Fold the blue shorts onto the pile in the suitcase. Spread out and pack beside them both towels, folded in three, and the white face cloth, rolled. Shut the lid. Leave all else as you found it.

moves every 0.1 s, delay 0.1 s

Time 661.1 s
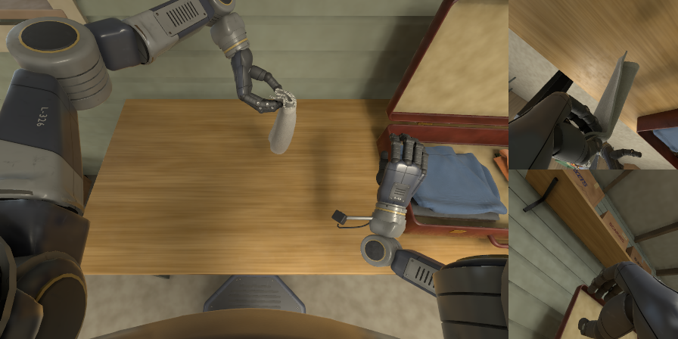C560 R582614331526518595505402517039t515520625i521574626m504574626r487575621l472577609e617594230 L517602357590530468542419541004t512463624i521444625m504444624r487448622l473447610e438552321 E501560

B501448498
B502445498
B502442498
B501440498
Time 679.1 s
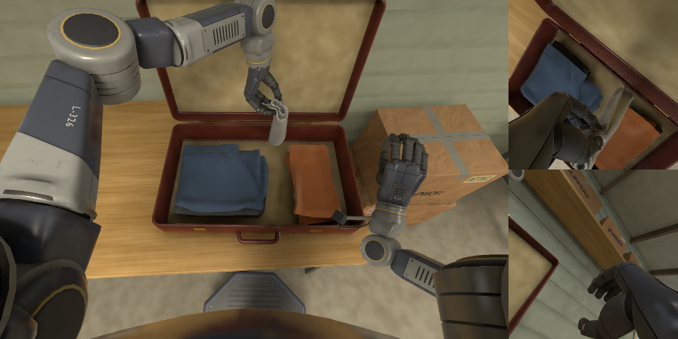C560 R582615331526518595505402517039t515520625i521574626m504574626r487575621l472577609e616594230 L517620372566572479571431489004t515461624i522442625m504443626r487448622l473447610e450550322 E501560

L495506498500501503500
L495507498500501504500
L495508498501501504500
L495508498501501504500
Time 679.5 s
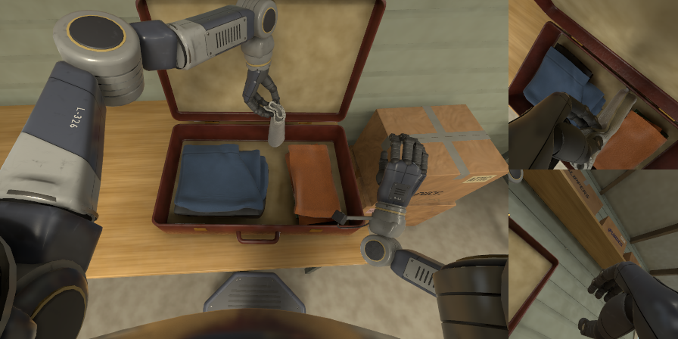C560 R582615331526518595505402517039t515520625i521574626m504574626r487575621l472577609e616594230 L515623372563575478574434488004t515461624i522442625m504443626r487448622l473447610e451551322 E501560

L496507497500501505500
L497507497500501505500
L497507497500502506500
L497507497500502506500
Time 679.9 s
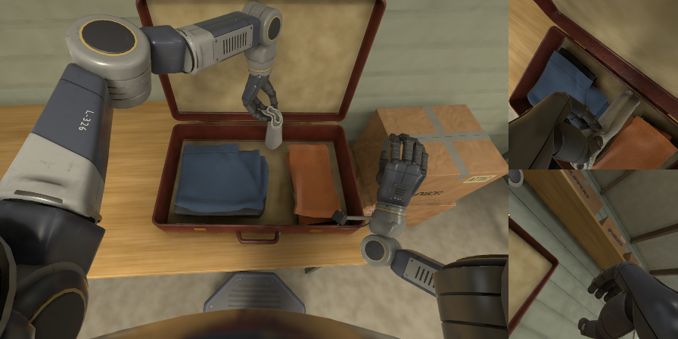C560 R582615331526518595505402517039t515520625i521574626m504574626r487575621l472577609e616594230 L514627371557579478578439486004t515461623i522442626m504442626r487448622l473447610e454552322 E501560

L500505494501501505500
L500504491501501505500
L502504487501502506500
L503504483500502506500
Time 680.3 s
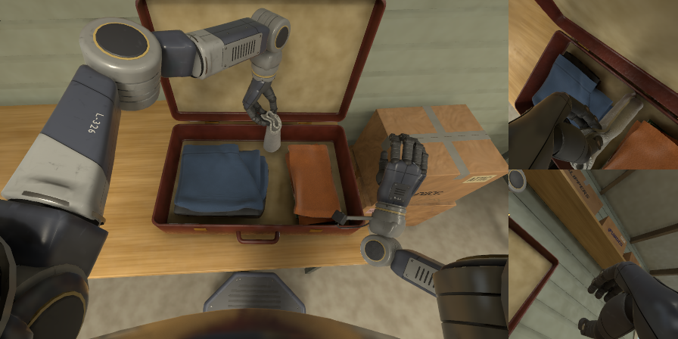C560 R581615331526518595505402517039t515520625i521574626m504574626r487575621l472577609e616594230 L513630369550584477583446484004t515461623i522442626m504442626r487448622l473447610e457553322 E501560

L504503479500501506500e507494499
L504503477501501506500
L504503475501502506500
L504504475500502507500
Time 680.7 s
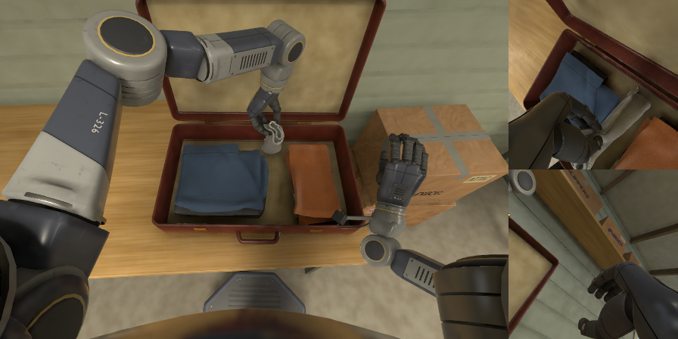C560 R581614331526518595505402517039t515520625i521574626m504574626r487575621l472577609e616594230 L515632361541588477587454481004t515461623i522442626m504442626r487448622l473447610e459550321 E501560

L505506476501502507500
L506508477502501506500
L505510477502501506500e512498497
L505511477502502506500
